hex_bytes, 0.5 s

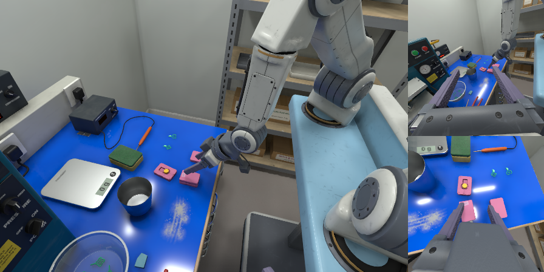R 4 519 423, -49 82 30, 49 -3 87, 57. L 50 262 43, -37 23 90, 93 13 35, 80. Camera 1344, 5 69 73, 100 -7 0

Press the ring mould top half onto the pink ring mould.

8539298405A37A6BD92AA800800800800800800000
